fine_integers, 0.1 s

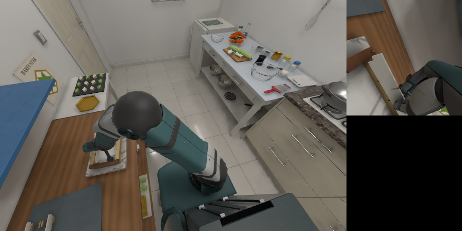R 360 517 103, 46 8 -89, 2 99 10, 0, tips 15 40 124, 24 52 125, 6 54 124. Base. Camera 10 154 753, 56 -15 -81, -25 -97 0
36036,51650,10301,570,26647,1325,0,1515,3961,12400,2428,5247,12507,615,5369,12448,0,0,0

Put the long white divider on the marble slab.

36351,49288,8982,931,26675,1219,12,1694,5011,12027,2277,4705,12291,577,4928,12223,3,0,-1
